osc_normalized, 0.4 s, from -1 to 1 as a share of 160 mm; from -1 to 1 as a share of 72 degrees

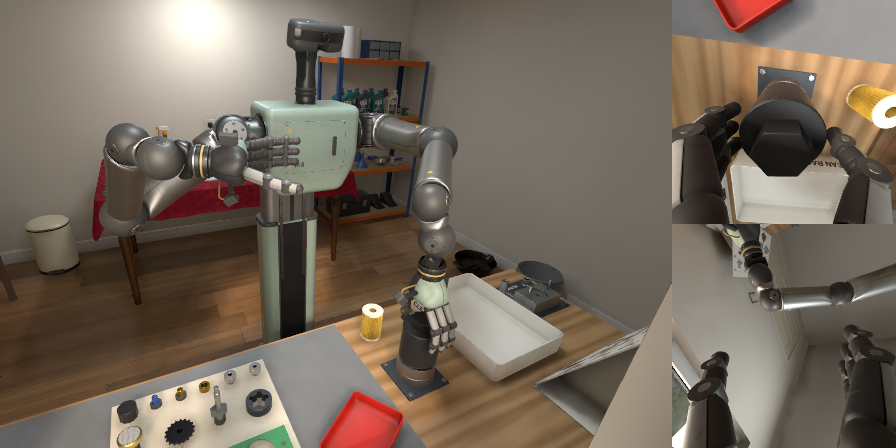R 505 -222 513, 33 94 -7, -92 34 20, 126, tips 0 -75 145, 23 74 147, 0 74 147, -23 74 147. L 646 40 144, 1 1 -100, -100 -4 -1, 102, tips 0 59 145, 23 -56 147, 0 -61 147, -23 -58 147. Base. Camera 1137 -472 710, -80 44 -42, 46 88 5

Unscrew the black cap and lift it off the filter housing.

[0.000, 0.000, 0.000, 0.000, 0.000, 0.000, -1.00, 0.000, 0.000, 0.000, 0.000, 0.000, 0.000, 0.000, 0.000, 0.000, 0.000, 0.000, 0.000, -0.001, 0.000, 0.004, 0.006, 0.004, -0.633, -0.55, 0.000, -0.010, 0.001, 0.000, 0.000, 0.000, 0.000, 0.018, 0.001, 0.000, 0.018, 0.002, 0.000, 0.000, 0.000]
